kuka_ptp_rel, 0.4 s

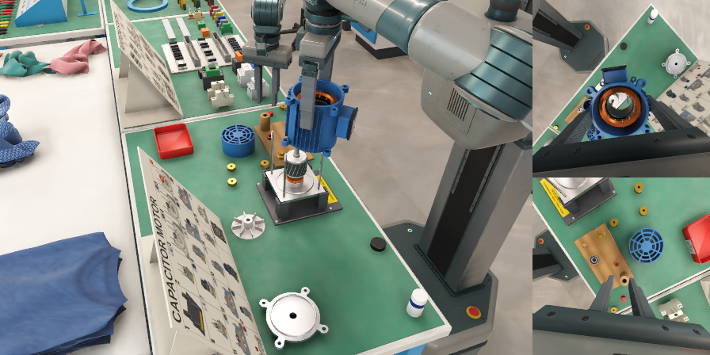R joints 98 56 -90 120 97 -93 11, 518 -288 947, 0 0 -100, 79 -61 0, 35. L joints 121 24 -93 100 119 -94 37, 533 65 1136, 0 0 -100, 63 77 0, 114. Torso joints 634. Base. Camera 878 769 1621, -24 -71 -66, -95 32 0

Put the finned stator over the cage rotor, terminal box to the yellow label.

L: PTP_REL {A1 2.45, A2 -4.19, A3 -3.49, A4 -3.05, A5 2.20, A6 3.03, A7 22.83}
L: GRIP(103.9)
